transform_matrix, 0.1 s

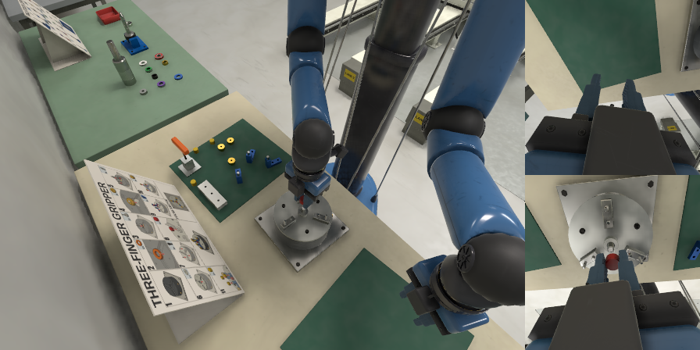R 432 120 154, 0 0 -100, -3 -100 0, 20. L 490 427 223, 0 0 -100, -48 -88 0, 35. Base. Camera 730 320 763, -37 -44 -82, -72 69 -5
right matrix: 1.000 -0.027 0.000 0.432 -0.027 -1.000 -0.002 0.120 0.000 0.002 -1.000 0.154; gripper: 0.020
left matrix: 0.876 -0.482 0.001 0.490 -0.482 -0.876 -0.002 0.427 0.002 0.001 -1.000 0.223; gripper: 0.035
base: 0.000 0.000 0.000

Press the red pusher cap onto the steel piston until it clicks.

right matrix: 1.000 -0.027 0.000 0.432 -0.027 -1.000 0.004 0.123 0.000 -0.004 -1.000 0.143; gripper: 0.010
left matrix: 0.876 -0.482 0.001 0.490 -0.482 -0.876 -0.002 0.426 0.002 0.001 -1.000 0.223
